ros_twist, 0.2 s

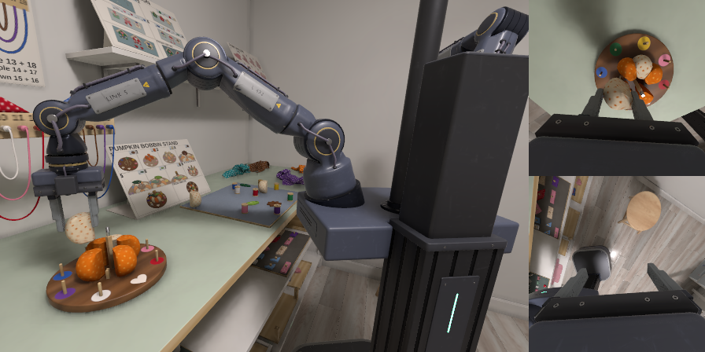R 407 -366 372, 0 0 -100, 0 -100 0, 110. L -42 765 145, 0 0 -100, 34 -94 0, 49. Base. Camera -573 421 378, 97 -12 -23, -11 -99 3

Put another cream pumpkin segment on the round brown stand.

right_twist: {linear: {x: 0.000, y: 0.000, z: 0.000}, angular: {x: 0.00, y: 0.00, z: 0.00}}
right_gripper: {position: 0.110}
left_twist: {linear: {x: -0.004, y: 0.000, z: -0.013}, angular: {x: -0.02, y: 0.00, z: -0.01}}
left_gripper: {position: 0.039}
cmd_vel: {linear: {x: 0.000, y: 0.000}, angular: {z: 0.00}}
